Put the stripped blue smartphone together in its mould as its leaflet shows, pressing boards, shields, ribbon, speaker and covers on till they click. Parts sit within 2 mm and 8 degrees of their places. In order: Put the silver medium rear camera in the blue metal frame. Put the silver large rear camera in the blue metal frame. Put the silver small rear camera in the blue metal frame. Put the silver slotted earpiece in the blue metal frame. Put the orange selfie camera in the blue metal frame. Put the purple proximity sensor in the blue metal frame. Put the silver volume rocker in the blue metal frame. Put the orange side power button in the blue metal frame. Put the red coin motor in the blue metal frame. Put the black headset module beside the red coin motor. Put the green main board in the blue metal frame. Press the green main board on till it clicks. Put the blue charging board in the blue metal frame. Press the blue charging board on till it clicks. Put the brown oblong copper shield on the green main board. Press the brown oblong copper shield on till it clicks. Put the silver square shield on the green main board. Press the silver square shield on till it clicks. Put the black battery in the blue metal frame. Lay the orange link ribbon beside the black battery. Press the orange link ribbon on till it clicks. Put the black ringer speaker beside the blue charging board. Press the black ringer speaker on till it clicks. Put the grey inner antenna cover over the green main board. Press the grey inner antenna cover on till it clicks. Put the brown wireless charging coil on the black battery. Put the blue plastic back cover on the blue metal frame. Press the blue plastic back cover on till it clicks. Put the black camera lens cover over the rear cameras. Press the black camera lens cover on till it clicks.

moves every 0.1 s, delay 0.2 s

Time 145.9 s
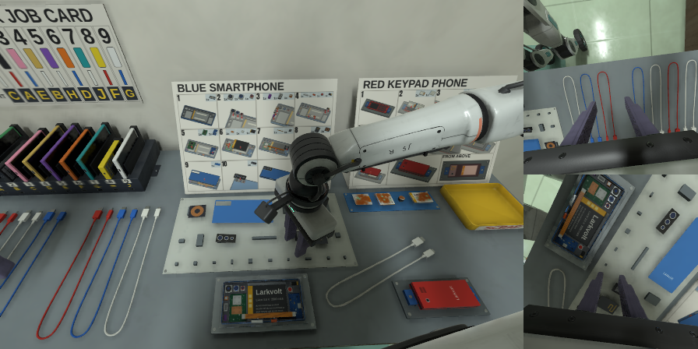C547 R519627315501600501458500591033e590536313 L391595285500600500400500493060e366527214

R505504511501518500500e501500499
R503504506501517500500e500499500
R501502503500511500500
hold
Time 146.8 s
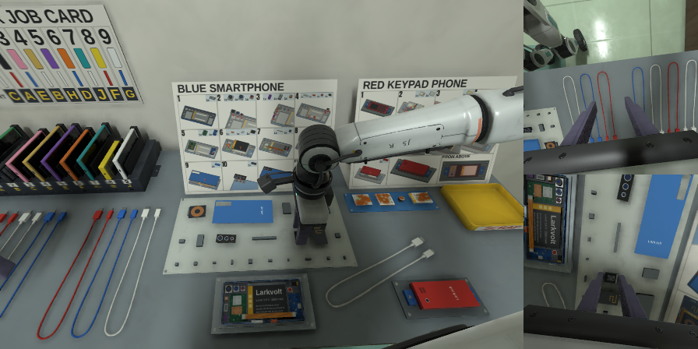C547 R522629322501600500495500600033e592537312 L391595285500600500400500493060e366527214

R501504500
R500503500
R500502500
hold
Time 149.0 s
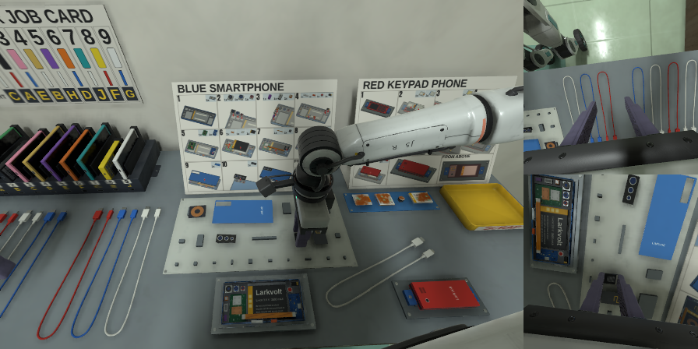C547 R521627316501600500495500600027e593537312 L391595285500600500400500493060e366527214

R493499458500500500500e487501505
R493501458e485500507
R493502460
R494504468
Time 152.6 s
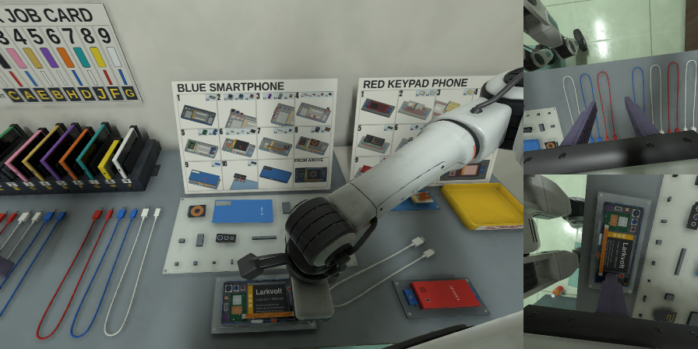C547 R516629286500600500495500600000e581540316 L391594285500600500400500493060e366527214

R500507500
R500509500
R500511500
R500511500
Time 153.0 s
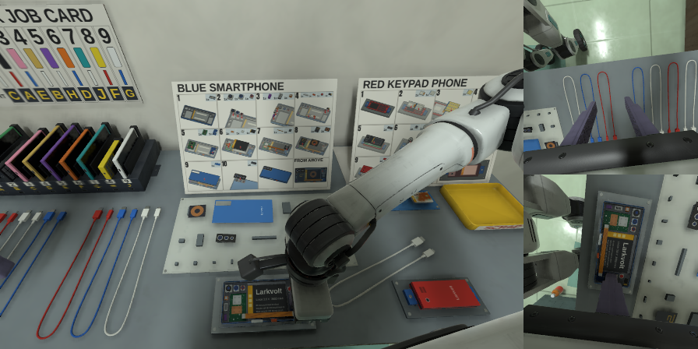C546 R516630286500600501495499600000e581541317 L391594286500600500400500493060e366527215

hold
R500508500
R500506500
R500504500
R500502500
hold
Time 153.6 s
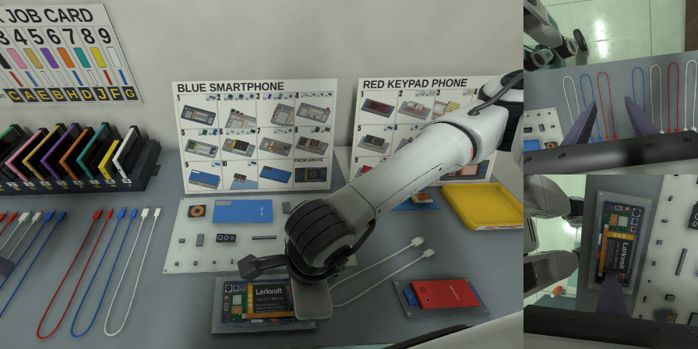C546 R516629286501600500495500600000e581541316 L391594285500600500400500493060e366527214

hold
R500498500
R500495501500499500500
R501493504500493500500
R504494508500485500537
R506496512500481500500
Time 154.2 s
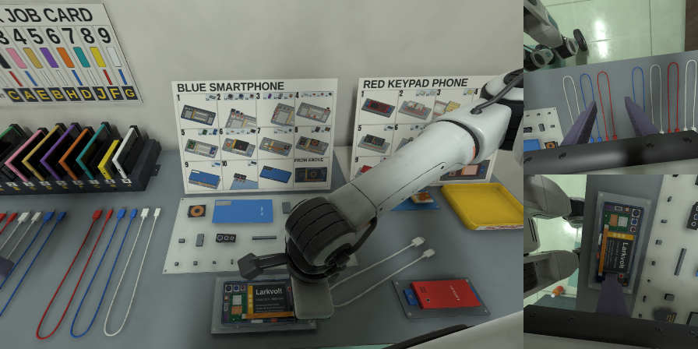C547 R517628286500600500493500600000e582539316 L391594285500600500400500493060e366527214

R508498515500481500500e512491495
R509499517500482500500e515489495
R509499517500482500500
R508499517500481500500
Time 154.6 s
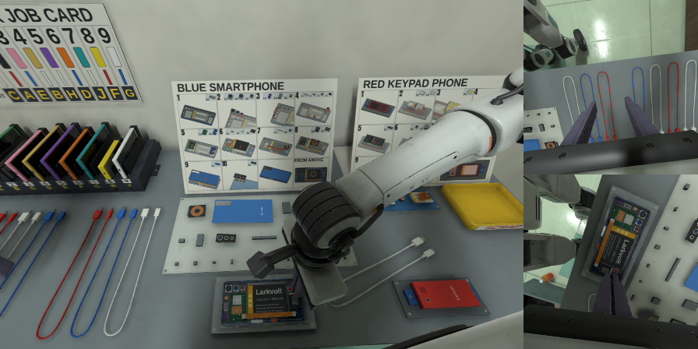C547 R519626292500600501467499594025e588535314 L391594285500600500400500493060e366526214

R508500517500481500500
R509499517500481500500
R509499517500481500500
R508500517500481500500
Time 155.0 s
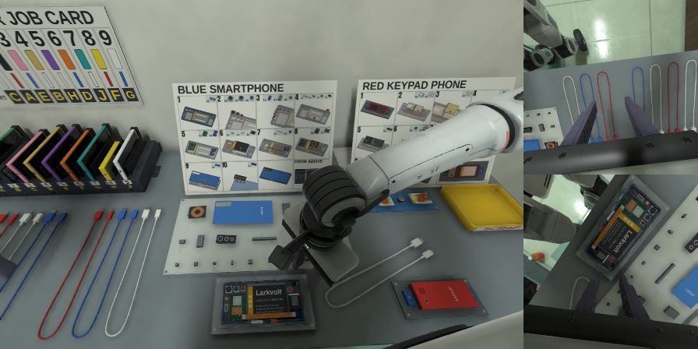C547 R523627299500600500441500581037e594535312 L391596285500600500400500493060e366527214

R508501518500481500500
R509501517500481500500
R509500517501481500500
R508500517501481500500
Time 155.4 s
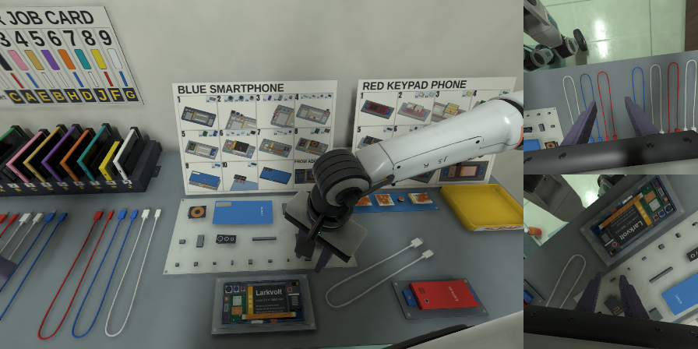C547 R526627306500600500423500564037e597534310 L391596285500600500400500493060e366527214

R508501517500482499500
R509501517500482499500
R509501517500481500500
R508502517500481500500
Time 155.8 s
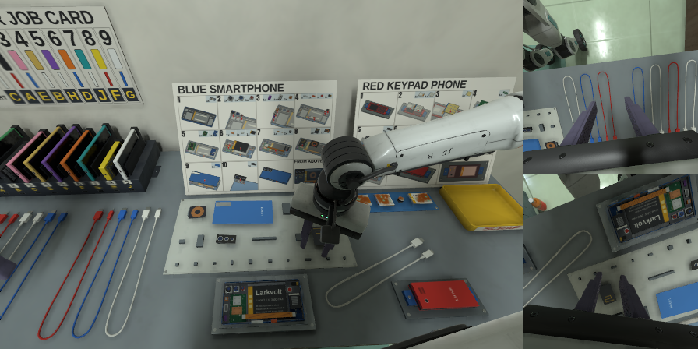C547 R530627313500600500408500540037e600533308 L391596285500600500400500493060e366527214

R508503516500481500500
R506504512500481500500
R504504508501483500500
R502504504501489500500
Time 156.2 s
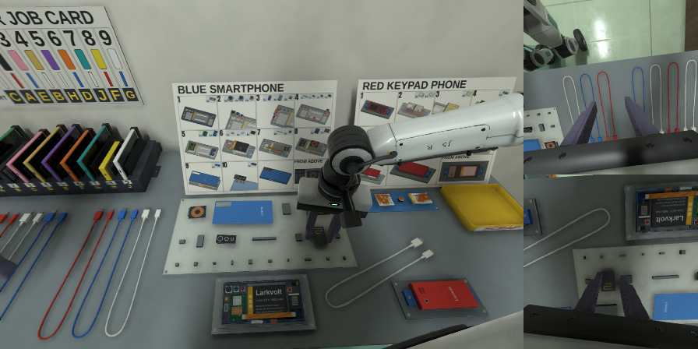C547 R534628321500600500400500509037e603534306 L391596285500600500400500493060e366527214

R501504501
hold
hold
hold
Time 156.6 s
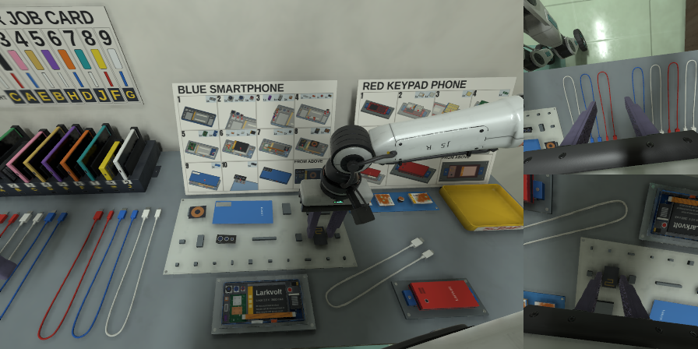C547 R535630323499600501400499495037e603534306 L391596285500600500400500493060e366527214

R500502500
R500504500
R500504500
R500503500
R500502500
